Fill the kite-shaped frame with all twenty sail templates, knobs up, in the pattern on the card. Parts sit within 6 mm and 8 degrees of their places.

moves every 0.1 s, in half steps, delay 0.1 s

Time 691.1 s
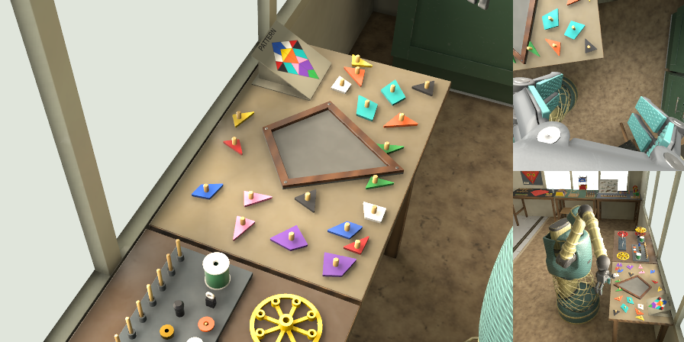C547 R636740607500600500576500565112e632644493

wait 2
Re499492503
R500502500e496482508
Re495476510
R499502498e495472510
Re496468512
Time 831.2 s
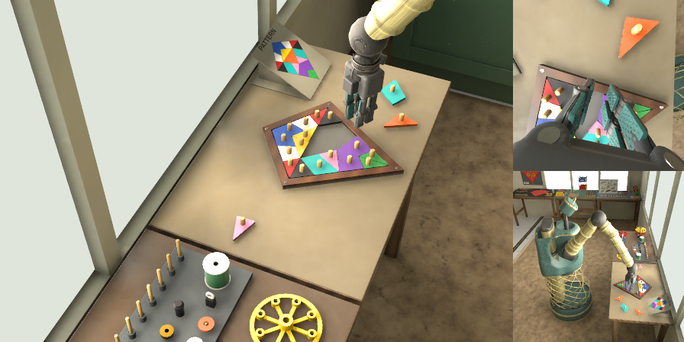C547 R561799575499600499550500413024e618646531

R522498611502566499500
R519500610500566500500
R518500608500564500500e476534529
R518500606502562499500e476536529
R515500598502558499500e474538528
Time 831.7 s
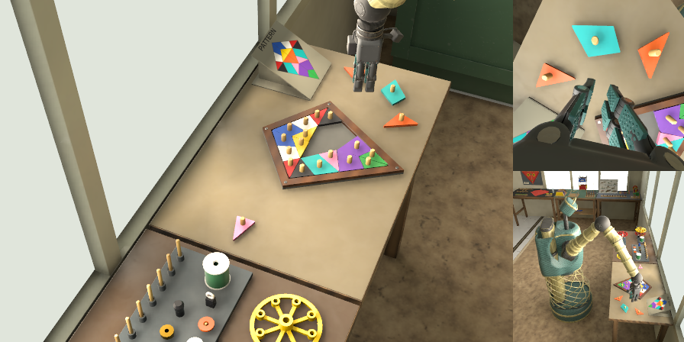C547 R567800606499600499490499401024e613653539

R510508579502548499500e475538526
R508514559502536499500
R505516534502522499500
R503512516503510501500
R501506504
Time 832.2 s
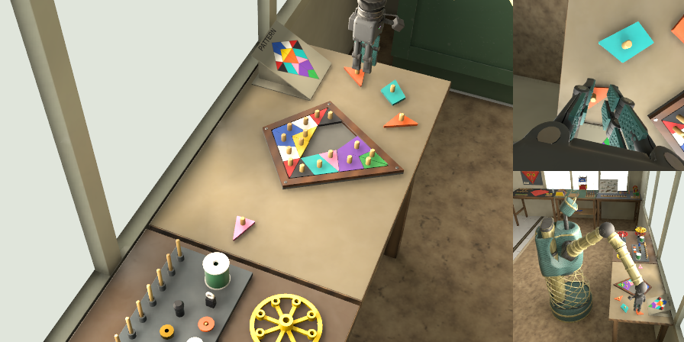C547 R570802625500600499451499413024e607663545

hold
R499498498500500500500
hold
hold
hold
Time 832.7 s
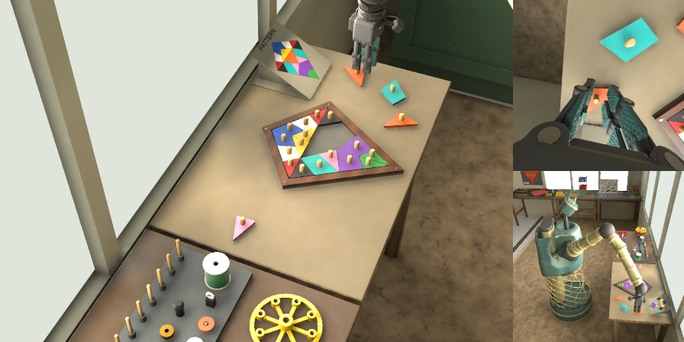C547 R570803626499600500450499413024e607663546

hold
hold
hold
R499498498
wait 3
R501510497
R501522497502500499500
R501526497
R499520498502500499483
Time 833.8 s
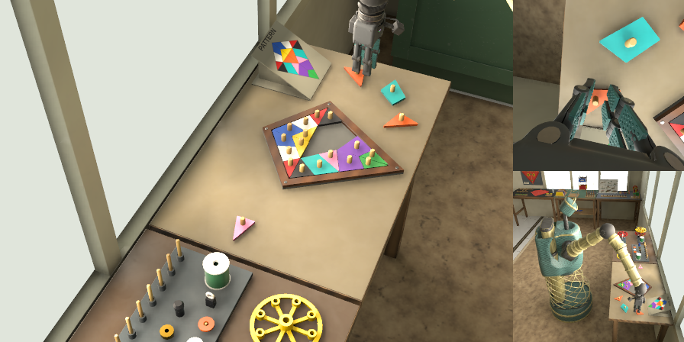C547 R570805626499600500450500413024e606664547

R499510498500500500500
R499504498
hold
hold
R502488499500500500496
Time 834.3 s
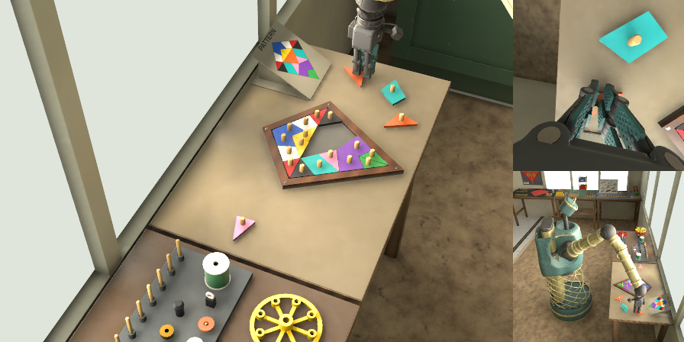C547 R570808626499600501450500413011e605666547

R499474498
R498458494500496500500
R495452485500492500500
R486456467500480500500e514466474
R475464445499468498500e515464469
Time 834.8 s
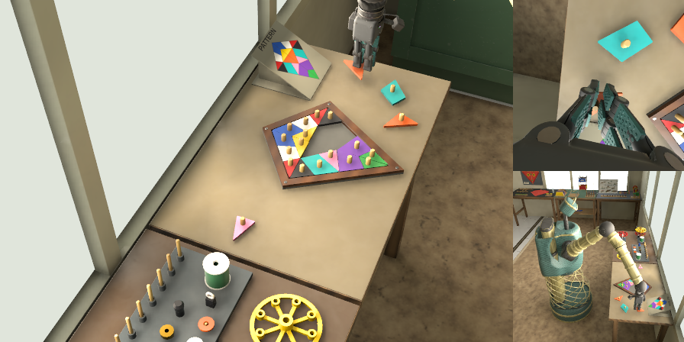C547 R569800624499600501454500411011e607661544

R464476426500456500500
R457492411500446500500
R455498408500442500500
R453498406500442500500e509478476
R452498404498442501500e510482480
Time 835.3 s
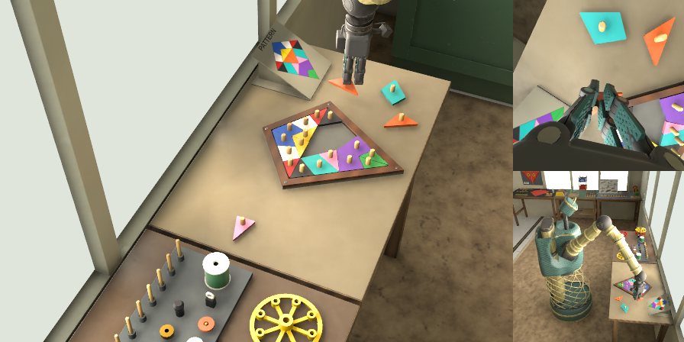C547 R558796602499600501500501400011e609653535

R452498404498442501500e504486482
R450498405498442501500e502488482
R448498406500442500500e499490484
R451500409500444500500
R453500415498448501500
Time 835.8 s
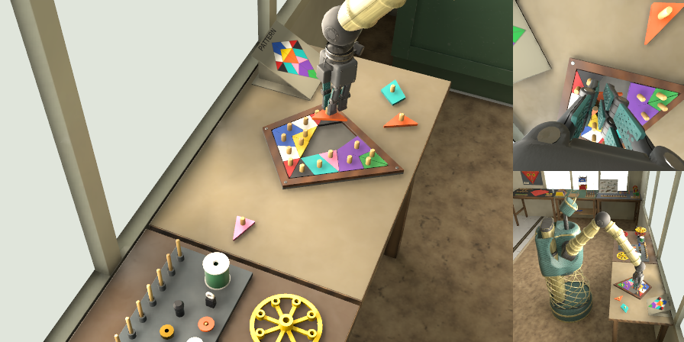C547 R544796576499600501552501415011e609649529

R461506429498456501500
R471514447498468501500
R483516468498482501500
R493512486500492500500
R498506494
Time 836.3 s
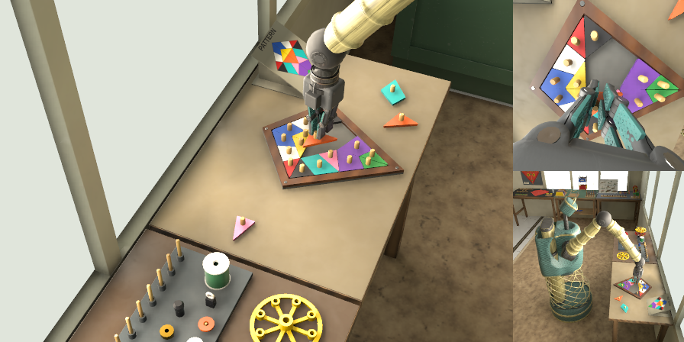C547 R536799561499600500576501435011e606649526

hold
hold
hold
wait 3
R500516500
R500530500
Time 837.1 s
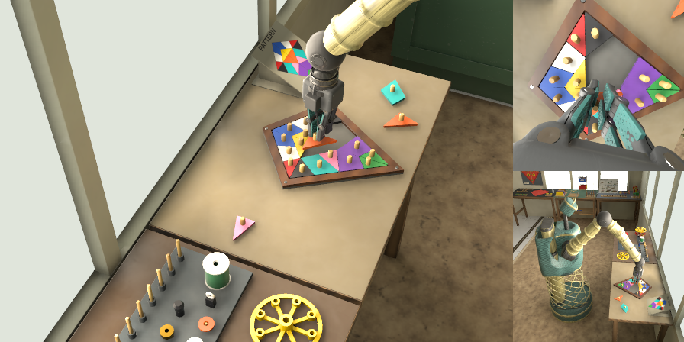C547 R536800561499600500576501435011e605650526

R500532500
R500522500501498502500
R499514496e498510513
R495510493e497508510
R494506496e494504502
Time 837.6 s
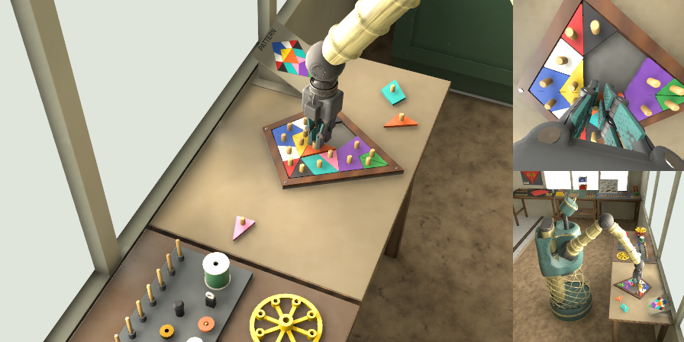C547 R536806561499600500577501436011e602653528

R497502497500500500510e497502499
R499500498500500500507e500502500
hold
hold
hold
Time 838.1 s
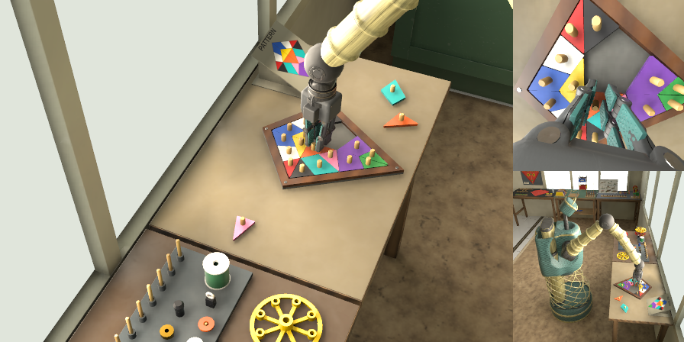C547 R535807560499600500577501436018e601654528

hold
R500482500
R502466499500502500500
R506462500500504500500
R516468503500508500506
R536482513500522500500
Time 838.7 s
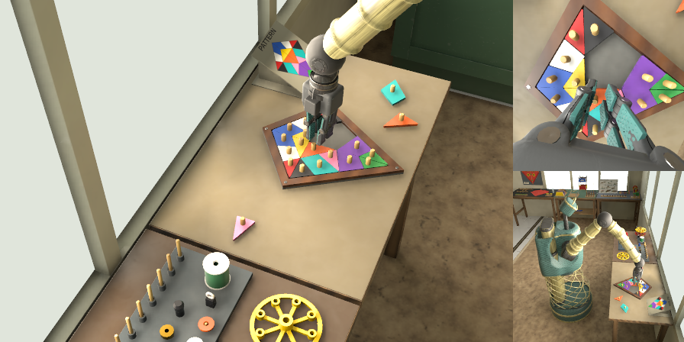C547 R536801561499600500575501434018e604651526

R558494522499538498500
R580498529499552498500
R594500533500560500500
R600498533500564500500e532478493
R602498532499566498500
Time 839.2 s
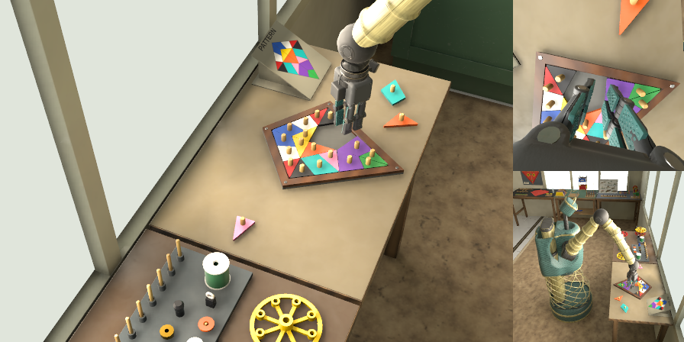C547 R556799568499600500540501409024e611645523

R600500533499566498500
R597500534499566498500
R592500534500562500500
R587500531500558500500e518492502
R572508524499548498500e508498506
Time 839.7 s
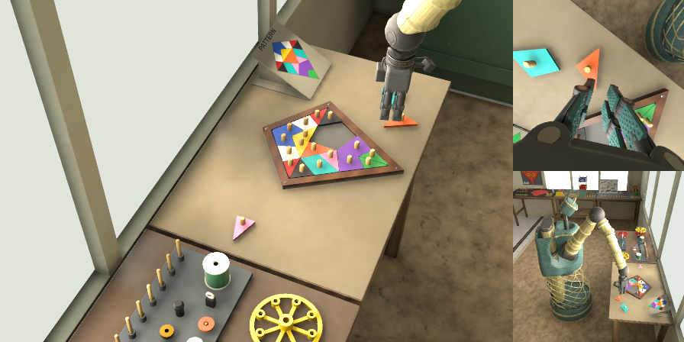C547 R582799577498600500480499402024e618641522

R551514518501536497500e499504509
R529516511501522497500e494508508
R514512504501510497500e494506506
R504506501e494504502
R500502500500500500500e496502501
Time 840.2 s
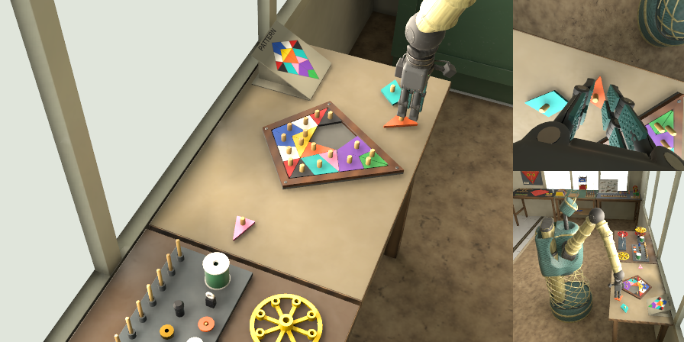C547 R593803580499600500457500410024e620641525

hold
R499500498
hold
hold
hold
R500512500502502499500
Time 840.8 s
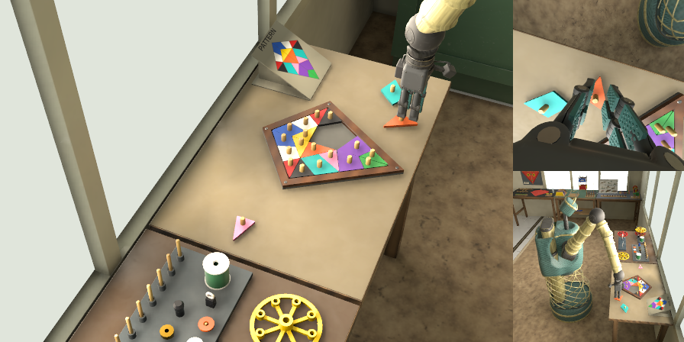C547 R593803580499600500457500410024e619642525

R502522499
R500526500
R500522500500500500483
R501514497
R499506498
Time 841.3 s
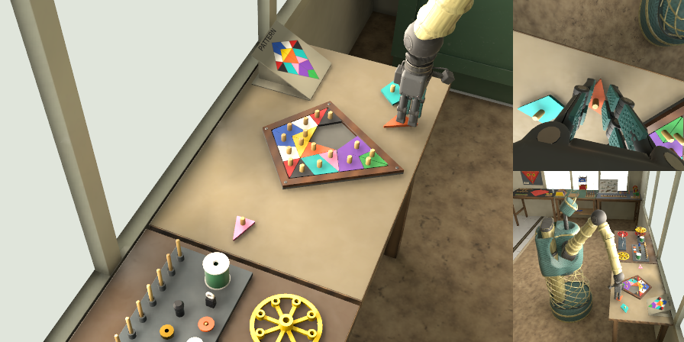C547 R593808581500600501456500410020e616645528

hold
hold
R500488500500500500496
R500474500
R497460499500496500500
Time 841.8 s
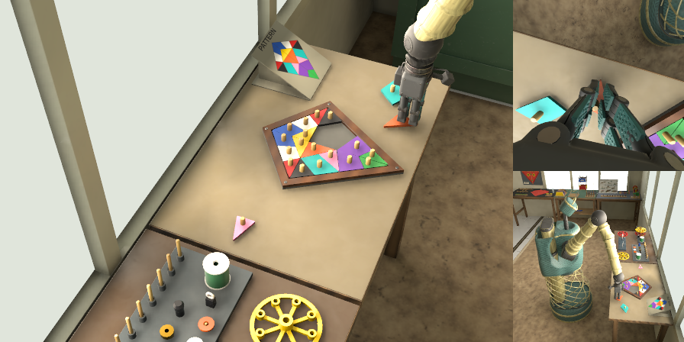C547 R593808580499600501456500410011e617644528

R490454497500490500500
R475454494500472500500e519478474
R459462491499454498500e519484487
R442478491500438500500e514496504
R430494488500426500500e509506520
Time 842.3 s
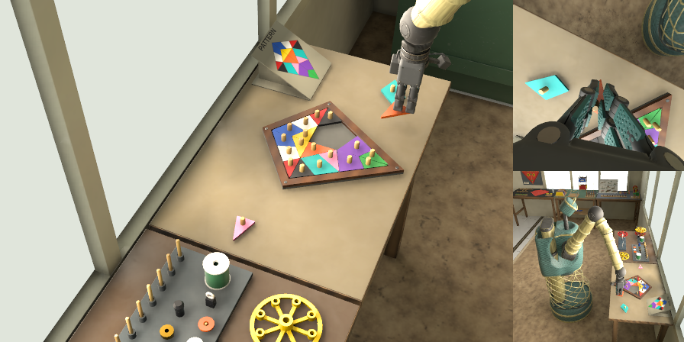C547 R587797579500600501476501403011e621639522

R424500488500420500500e506512530
R421500487500418500500e505514534
R419498486501418502500
R418498484499420503500
R416500485498420501500
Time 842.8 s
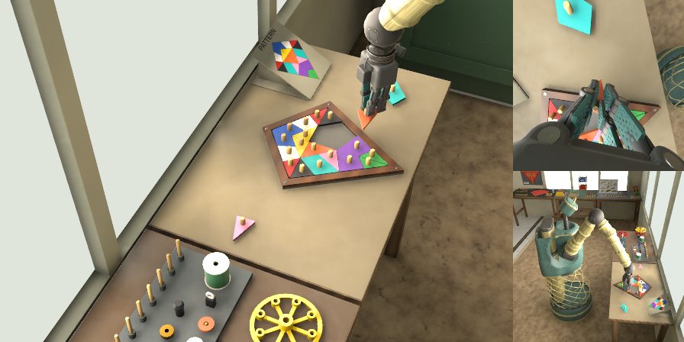C547 R567796576500600501548501412011e621642528

R416502485500420500500e494530542
R418500482501422502500
R421500481501428502500
R437506484500442500500
R451514487500456500500
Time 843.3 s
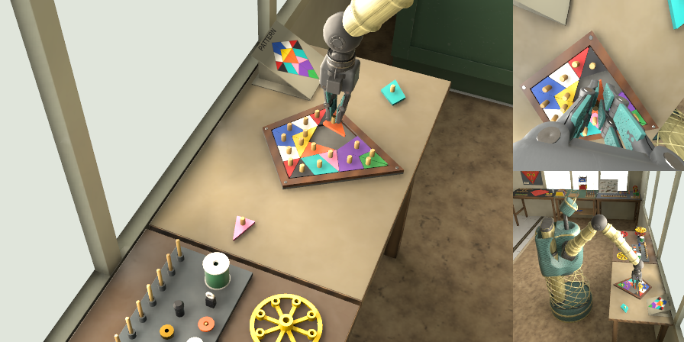C547 R544796572500600501595500468011e618650538

R472516493499474503500
R488512496499488503500e500514519
hold
R499502498
R500500500500500500500
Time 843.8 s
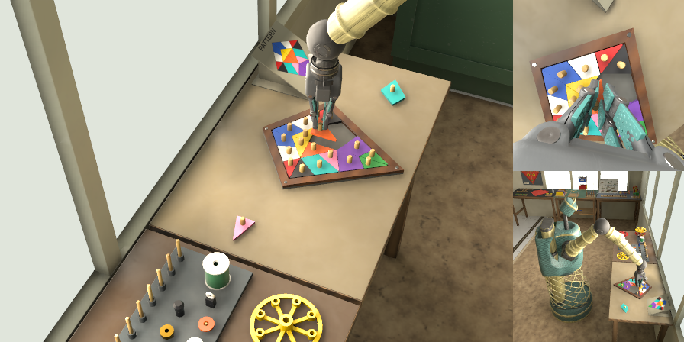C547 R537799570499600500600501491011e616655543

hold
R502500499
hold
hold
hold
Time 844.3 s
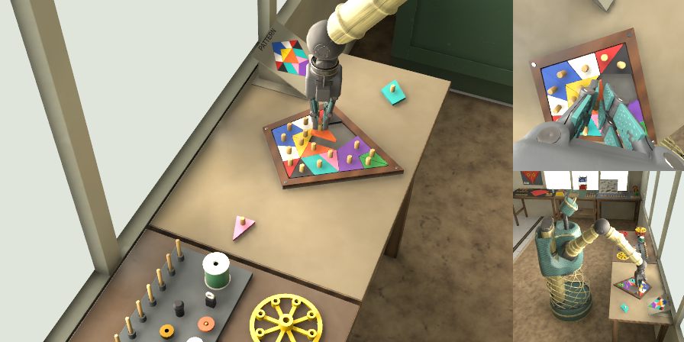C547 R537800570499600500600501491011e616655543

R502514499
R502528499
R502532499
R500524500
R499514498
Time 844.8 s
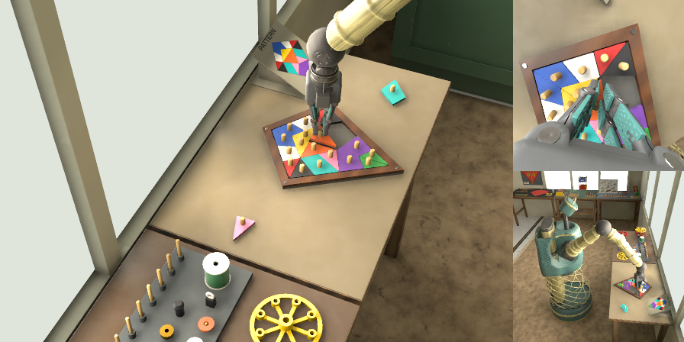C547 R537805570499600500600501491011e613657544

R494508496
hold
R499502498500500500510
R502500499500500500507
R500500500
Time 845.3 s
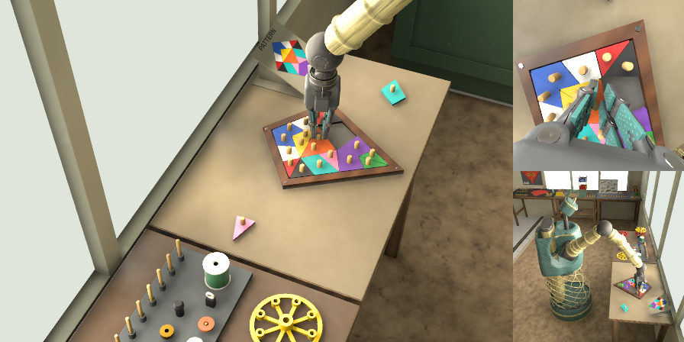C547 R537807570499600500600501491020e611658544

hold
hold
hold
R501484497
R499468498
R496460495e522484497
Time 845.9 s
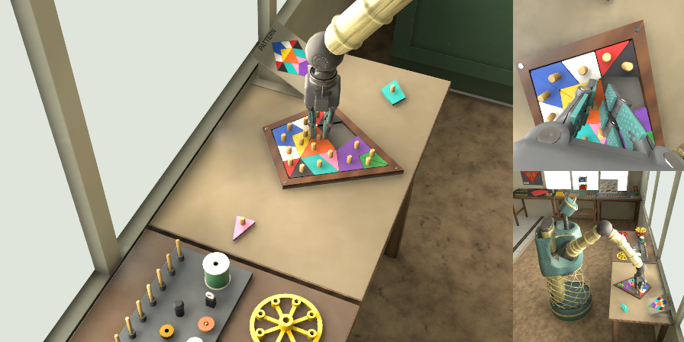C547 R537806570499600500600501491018e612658544

R491466486500498500506e515486495
R476482468500496500500
R460494446500494500500
R445498426500492500500
R438498413500492500500e451502458
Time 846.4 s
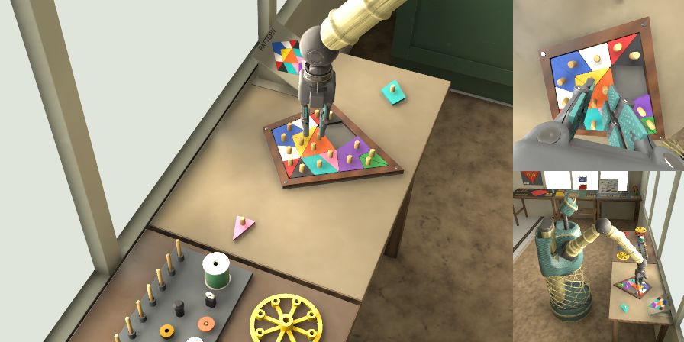C547 R531799563499600500600501494024e611655540

R434498408500492500500e448504454
R432500407500492500500e448506453
R431500405500490500500e448510453
R432500407500490500500
R432500407498490501500
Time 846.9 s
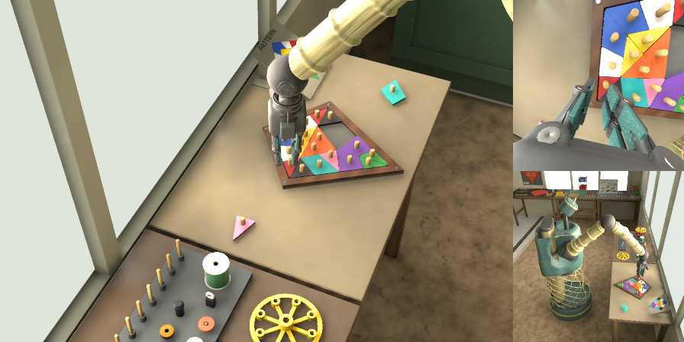C547 R513799539500600500600500502024e597656526

R432498407499492503500
R433498411501492502500e456516454
R438500418500492500500e458520459
R449508433498492501500
R463516449
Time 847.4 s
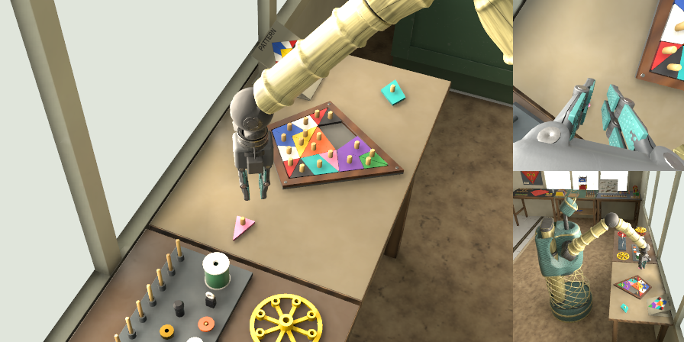C547 R495799514500600501599500510024e583660512

R479516469499498503500
R489512487
hold
R500502500
R502500499
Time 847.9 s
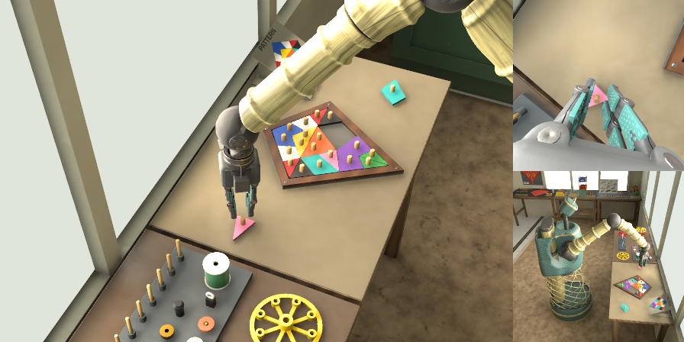C547 R489803507499600500599501512024e578664508

hold
R500500500
hold
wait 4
R502500499
hold
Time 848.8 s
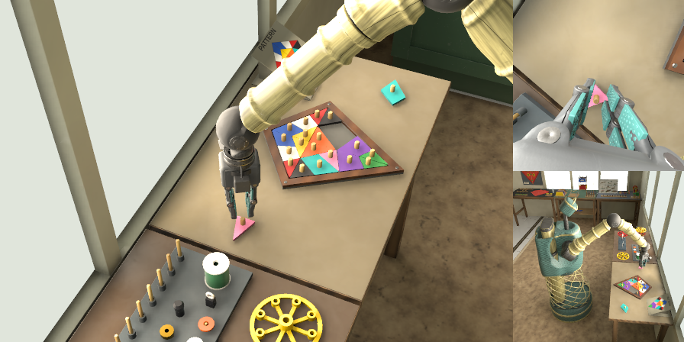C547 R489803507499600500599501512024e578664508

hold
hold
R500512500502498499500
R502522499
R499526498
R500522500500500500483
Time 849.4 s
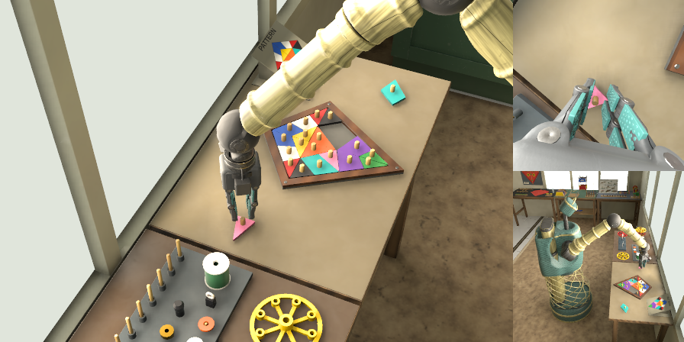C547 R489806507499600501599501513024e577665508

R500514500
R502506499
hold
hold
R500500500500500500496
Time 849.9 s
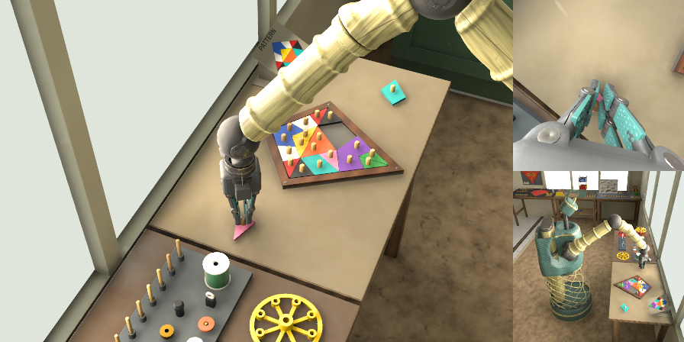C547 R489809507499600500599501513011e575667508

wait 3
R499488498
R500472500
R503458503502496499500e520480508
R507454508500490500500e526480519
R518456521500474500500e535478534
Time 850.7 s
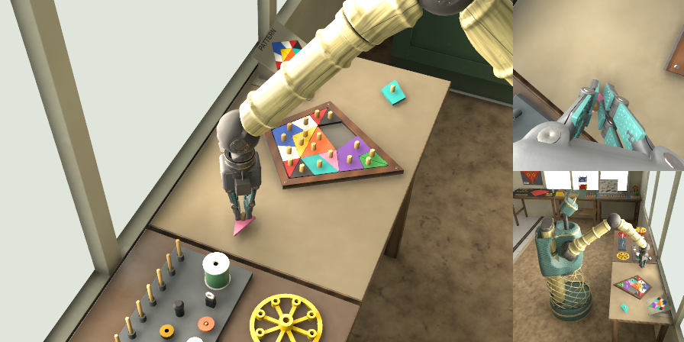C547 R490804507499600501599500515011e578664508

R530464536499458498500
R540478549499442498500
R549494557499430498500
R553500560500424500500e559508596
R554498559500424500500e563512597
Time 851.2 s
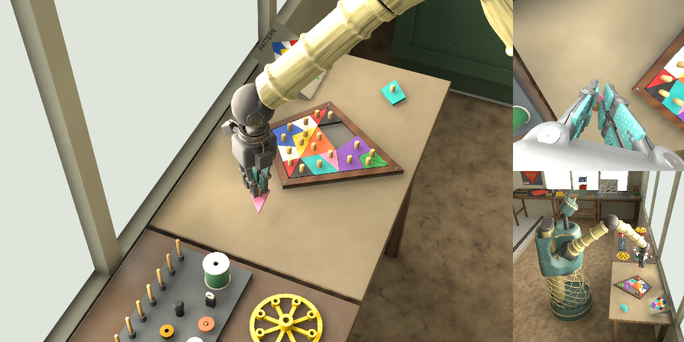C547 R499796518500600501583500556011e590660524

R558498558500424500500e566514592
R558500556500424500500e566518587
R559500556502424499500e569522584
R561500555501424497500
R563500554499424498500
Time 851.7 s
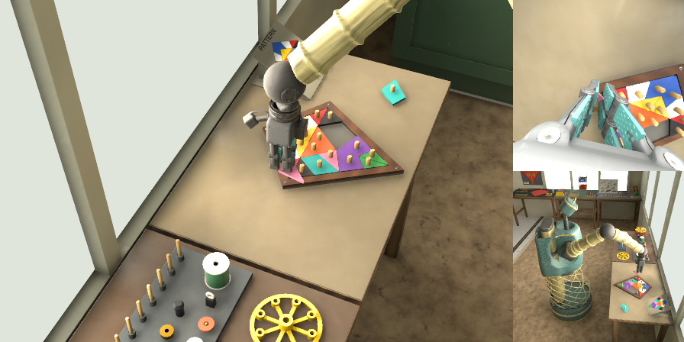C547 R514796534499600500525500597011e609665549

R563498554500424500500
R566500556502424499500e585536574
R566498556502424499500e589542573
R565500554500426500500e588542565
R562502551500432500500e583542556
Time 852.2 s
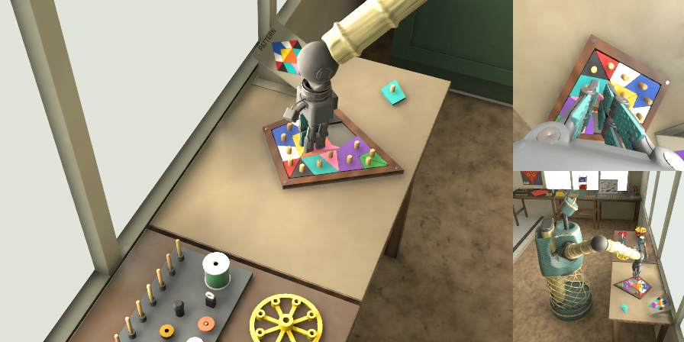C547 R532796549499600500455499589011e632674570

R550506542502444499500e566538543
R538514531501458497500e547532530
R523514517501474497500
R511512509502488499500
hold
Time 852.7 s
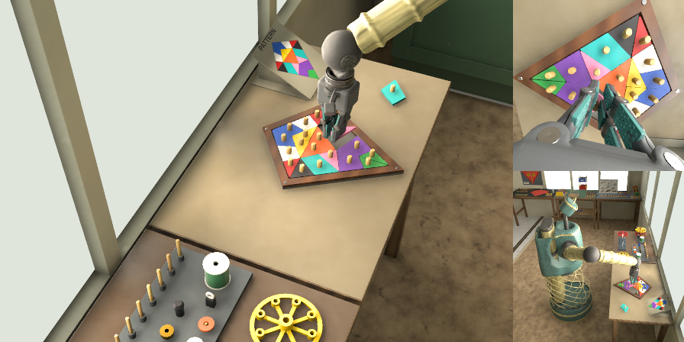C547 R545799559499600499419500559011e649684581

R500502500
hold
hold
hold
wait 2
R501516497499500498500
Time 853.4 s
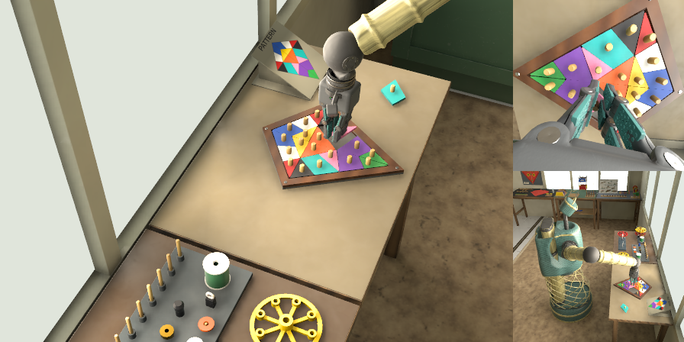C547 R545800560499600500418499558011e649684581

R501530496
R499532496499498498500
R499522498
R501514497
R502508495
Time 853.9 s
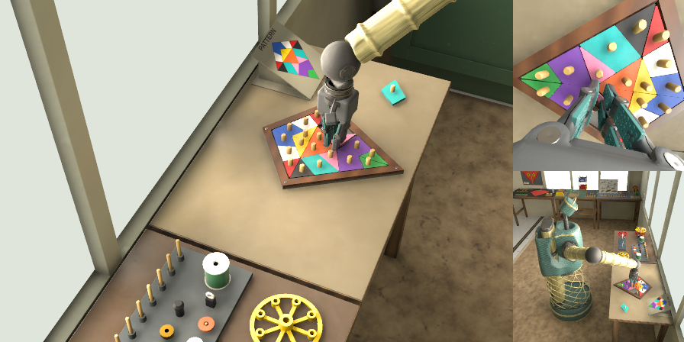C547 R545806559501600499418501557011e645685581

R501504496
R499502498500500500510
R499500498500500500507
hold
hold
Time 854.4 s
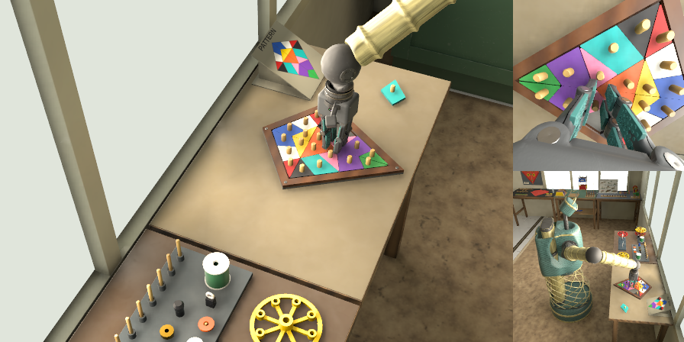C547 R545807559501600499418501557018e644685581

hold
hold
R500484500e510500503
R500468500e517494500
R504462505500504500500e521490499
R511466513500512500506e528492501
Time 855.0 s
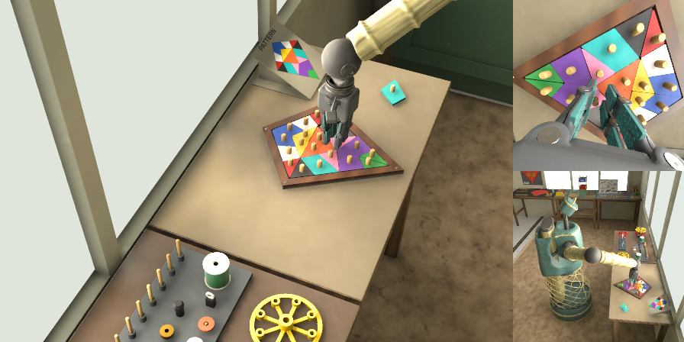C547 R545803559500600499418501557018e646685581

R525480536500528500500e540496505
R544494561500546500500e554502509
R559500585502562499500e570506512
R571500602502574499500e582504510
R578498610500580500500e582500503
